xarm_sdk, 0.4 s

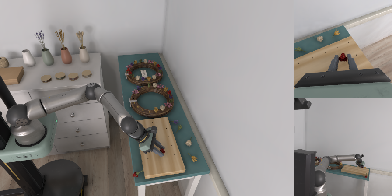R 726 -262 79, 66 -25 -70, -36 -93 0, 28. Base. Camera 541 -793 928, 14 73 -67, 98 -17 2
arm.set_servo_cartesian([726.2, -261.6, 79.4, 179.9, -45.3, -20.7])
arm.set_gripper_position(219)
base.move(0.0, 0.0, 0.0)

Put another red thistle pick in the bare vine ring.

arm.set_servo_cartesian([717.8, -218.0, 139.6, 180.0, -44.9, -14.1])
arm.set_gripper_position(200)
base.move(-0.1, 0.0, 0.0)
